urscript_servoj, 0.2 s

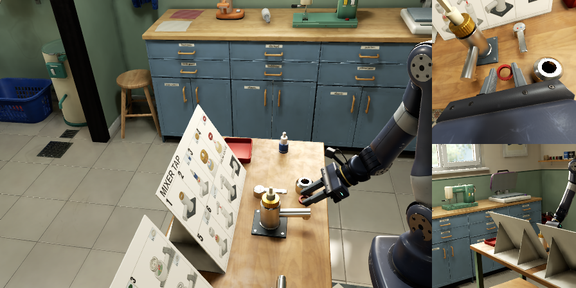R joints 62 23 134 98 45 29, 336 -191 852, 78 0 -62, 0 -100 0, 34. Torso joints 410. Camera 501 655 1649, 9 -81 -58, -100 -7 -6
servoj([1.0878, 0.4020, 2.3445, 1.7077, 0.7796, 0.5113])
rq_move(177)
set_torso([0.410])

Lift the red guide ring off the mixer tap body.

servoj([1.0903, 0.5238, 2.3502, 1.8344, 0.8015, 0.3280])
rq_move(252)
